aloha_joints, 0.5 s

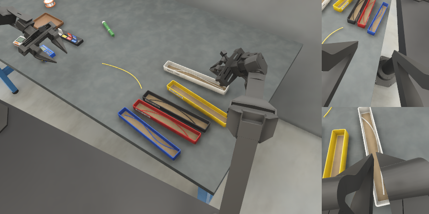R joints 10 44 67 54 60 78, 617 -228 95, 16 74 -65, 99 -11 12, 5. L joints 12 -4 120 61 69 72, 354 239 217, -5 -83 -56, -100 5 1, 50. Camera -56 -451 850, 47 34 -81, 48 -87 -9
[0.203, -0.063, 2.090, 1.071, 1.210, 1.264, 0.76, 0.171, 0.766, 1.169, 0.947, 1.048, 1.358, 0.08]

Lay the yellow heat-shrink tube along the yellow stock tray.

[0.203, -0.063, 2.090, 1.071, 1.210, 1.264, 0.76, 0.196, 0.740, 1.223, 0.971, 0.993, 1.394, 0.31]
